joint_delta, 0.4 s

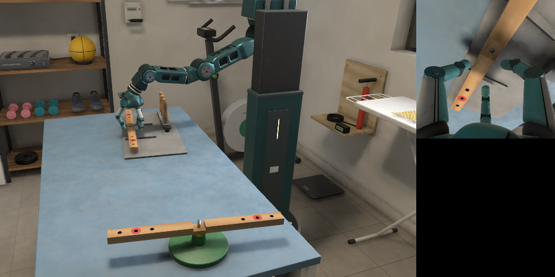R joints -102 62 38 -12 -62 -161, -31 640 57, 0 0 -100, -9 -100 0, 66, tips 0 -41 153, 36 21 153, -36 21 152. Torso joints 632. Base. Camera -1601 847 673, 87 -31 -40, -33 -94 2

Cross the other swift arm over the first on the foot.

R499496461494543512501t500500500i500500500m500500500 B500500500
